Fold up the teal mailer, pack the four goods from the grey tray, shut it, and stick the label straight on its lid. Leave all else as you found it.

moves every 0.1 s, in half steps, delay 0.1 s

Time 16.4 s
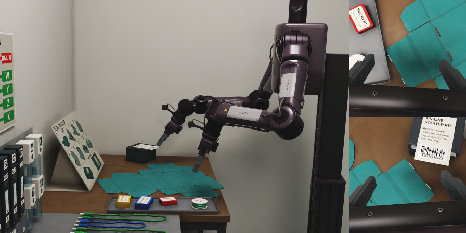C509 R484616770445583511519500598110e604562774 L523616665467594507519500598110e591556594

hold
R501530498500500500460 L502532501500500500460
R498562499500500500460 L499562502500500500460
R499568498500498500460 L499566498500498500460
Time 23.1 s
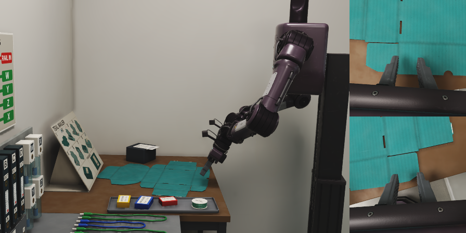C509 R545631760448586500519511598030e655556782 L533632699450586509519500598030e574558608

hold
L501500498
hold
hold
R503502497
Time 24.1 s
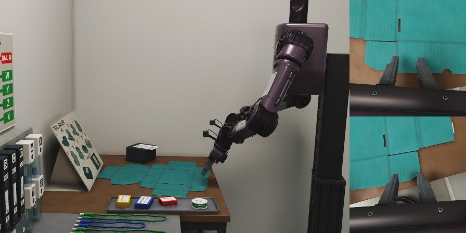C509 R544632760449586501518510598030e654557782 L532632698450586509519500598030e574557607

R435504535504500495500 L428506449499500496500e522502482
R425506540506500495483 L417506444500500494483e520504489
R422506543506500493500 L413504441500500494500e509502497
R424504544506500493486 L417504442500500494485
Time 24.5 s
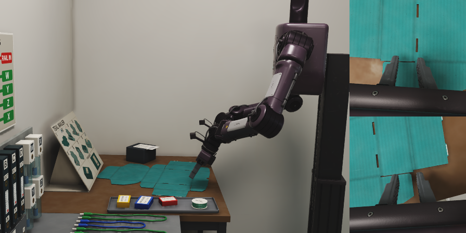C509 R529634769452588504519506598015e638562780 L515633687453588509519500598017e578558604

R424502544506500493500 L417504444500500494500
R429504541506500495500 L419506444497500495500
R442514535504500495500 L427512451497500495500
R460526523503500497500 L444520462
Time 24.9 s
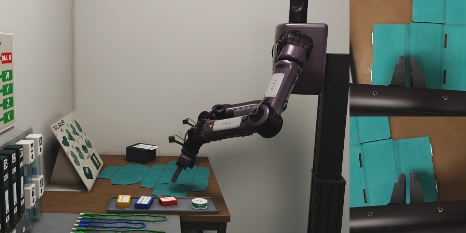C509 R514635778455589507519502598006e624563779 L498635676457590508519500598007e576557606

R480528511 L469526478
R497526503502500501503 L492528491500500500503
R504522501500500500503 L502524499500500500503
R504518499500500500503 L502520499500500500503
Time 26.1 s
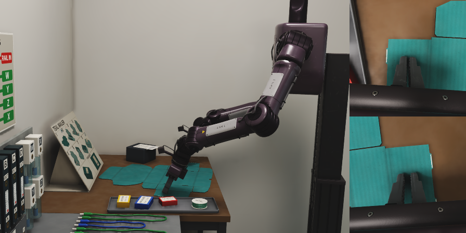C509 R514643776461592508519500598010e621564777 L493643666460591508518499598003e575557607

R517512507 L497512510498500499500
R509510517 L493506517
R507492517 L493480517500500500500e489496503
R508470509501502498505 L504452516502500501506
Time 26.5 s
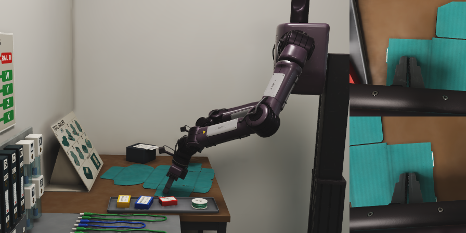C509 R516643776462592507518500598003e621564777 L492643667460592507518500598004e574557608

R517450493499502502500 L533444529501500504500
R538446478497500503510e541496508 L568460544500500506511
R555462469496500507500e557494511 L584476553500500506500
R563484463497500511517e569490508 L585488557502500507506
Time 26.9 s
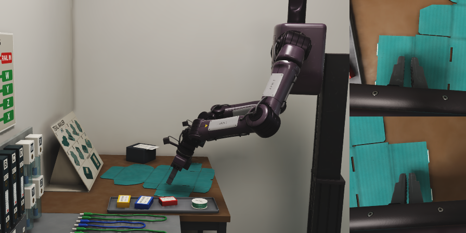C509 R520635775461592506519501598004e628564778 L498634674458591508519500598015e576557605

R565496459495500511500 L584496561502500507500
R561496458495500511506 L582498560502500507506
R558496461495500511500 L580498560502500507500
R557496465495500509503 L577498557500500506504
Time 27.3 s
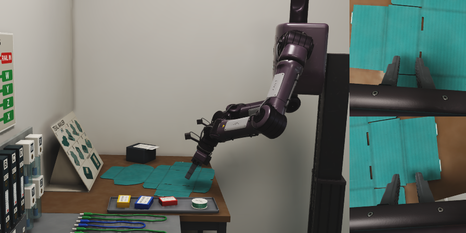C509 R536632766453588503519507598027e648559781 L520632689453588509518500598027e578558604

R546498472498500508500 L565498547500500506500
R533498481498500506500 L548496533
R517498486499500504500 L526498516
hold
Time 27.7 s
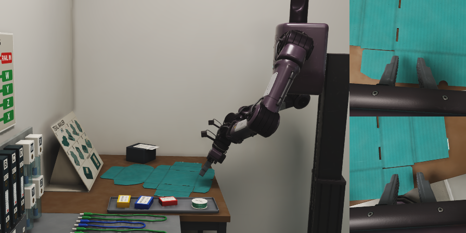C509 R544632760448586501518510598030e655556782 L533632698450586509518500598031e574558608

R501500498
hold
L502500499
hold
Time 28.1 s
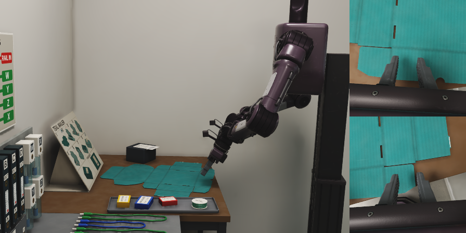C509 R544632760448586501518510598030e655556782 L532632698450586509518500598031e574558608

R502510499 L502510499
R501528496499498498500 L503528497
R497536495 L503538497501498498500e501506511
R497534495501498498500 L502534499501498496500e503506511
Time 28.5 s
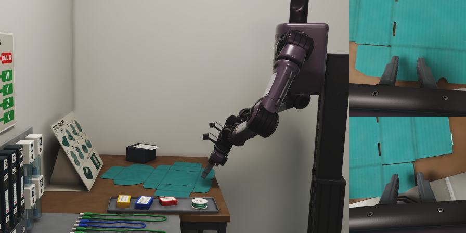C509 R544637760449586500518511598030e654557781 L533638698451587509518500598031e574559610

R499526496501498498500 L502526499
R501520496 L505520497
R503516497501500498500 L503516497498498499500
R501514496 L502514499
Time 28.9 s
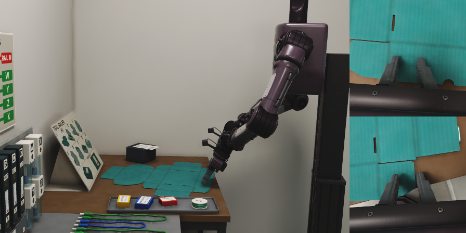C509 R544642759450587499517510598030e652558780 L533642698452587509517500599031e575559611

R500510494 L502510499
R500504487
R499500483 L502506499501502498500
R499496481
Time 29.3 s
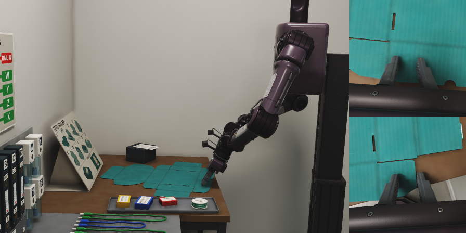C509 R544643758451587501518509598031e651559779 L533643698452587508517500599030e575560612

R499486483
R498470480
R498462479493498502500
R499464477491498502500
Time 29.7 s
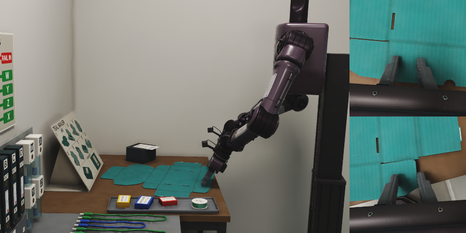C509 R543639757451587501518509598032e651559779 L533643698452587508517500599030e575560612

R500482487489498501500
R503510505487498502500 L502506501
R504526514489500503500e500498506
R503524511493500502500
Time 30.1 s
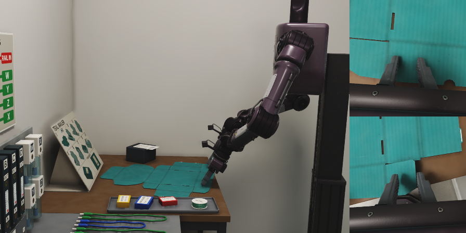C509 R544639758450586494517517597030e653558779 L533643698452587508517500599030e575560612

R501518502496500501500
R500512492496500501500
R498502485496500501500
R499486483
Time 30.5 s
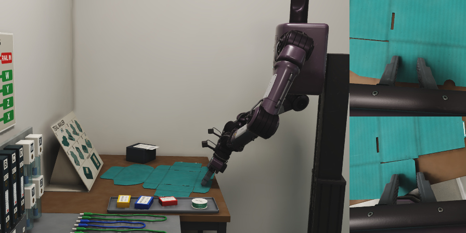C509 R544642758449586491517520597031e652559779 L533643698452587508517500599030e575560612

R497472476
R496464465
R495460453
R495462442
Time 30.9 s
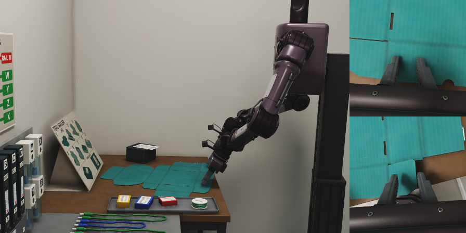C509 R543636755449586492518520596032e653559779 L533643698452587508517500599029e575560612

R492470443
R491478441
R491490441
R492506443
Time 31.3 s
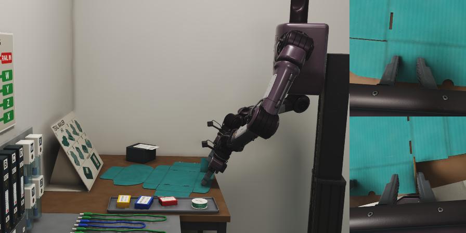C509 R540630740449586491517521596030e651561774 L533643698452587508517500599030e575560612

R494520450 L502506499500500500500
R495530461
R497534470
R499534483
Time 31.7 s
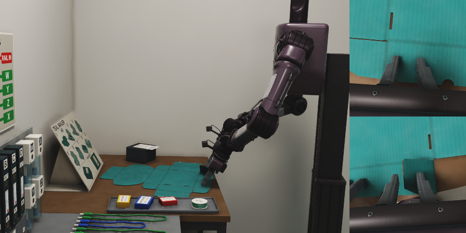C509 R539636731449586491517521596029e647564771 L533643698452587508517500599030e575560612

R500528492
R501520496
R502512499
hold
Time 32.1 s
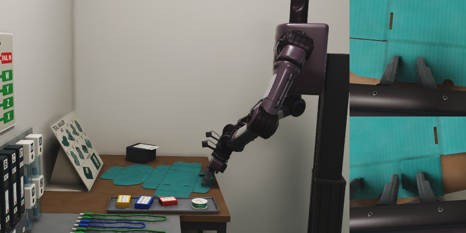C509 R539641730449585491517521596030e645565769 L533643698452587508517500599030e575560612

hold
L498486479502500499500
L495468455504500499500
L487470425509500498500
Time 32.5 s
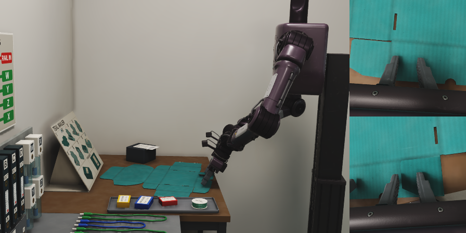C509 R539641730449585490517521596029e646565769 L532640693452587510517498599031e576558606

L486488406511500497500e526460414
L487500412511500499500
L490508434509500498500
L496516465506500500500
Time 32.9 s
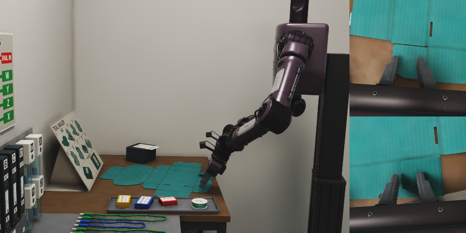C509 R539641730449585491517520596030e646565769 L529639675454587517517490598031e581550590

L501520490
L501518502498500501500
L502514507
L503508511
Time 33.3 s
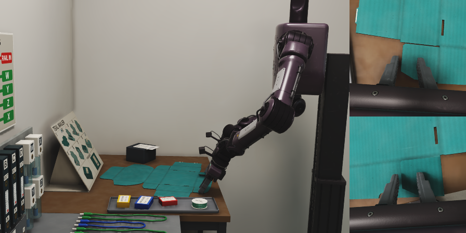C509 R539641730449585491517521596029e646565769 L529643674453587517517490598031e582551591

L503502511
L504498514
L504490516
L502476513
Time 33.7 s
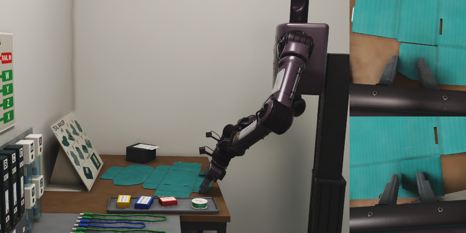C509 R539641730449585491517520596030e645565769 L529643675453587516517491598032e581552592

L504466514504500499500
L506464514507500498500
L505468512511500499500
L502494499511502499500
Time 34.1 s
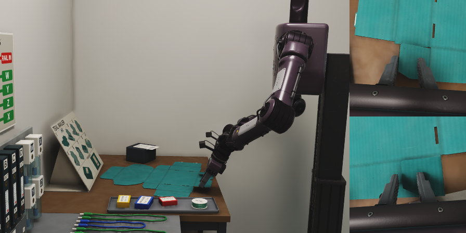C509 R539641730449585491517520596030e645565769 L529636677454587519516487598031e582550590

L499520481509502498500
L498526479509500498500
L499522489e497496497
L501516502504500499500
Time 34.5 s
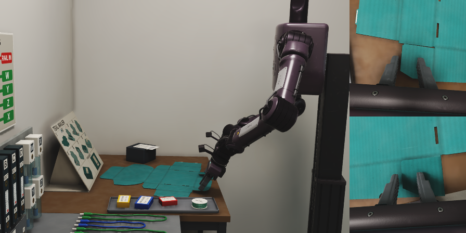C509 R539641730449585491517520596030e645565769 L529640674455586524516482597031e583549588

L504508514504500499500
L506496516
L504480516
L505466525
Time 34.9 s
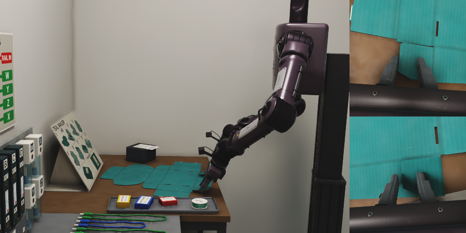C509 R539641730449585491517520596030e645565769 L529641676455586525516480597032e583549589

L507458533
L509458547
L511464553
L513474560
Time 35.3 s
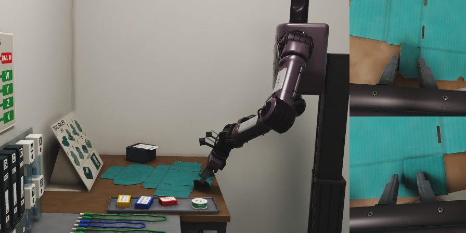C509 R539641730449585491517520596030e645565769 L530633683455586525516480597031e582550590

L511484560
L511498560e485522542
L510512555
L508524544
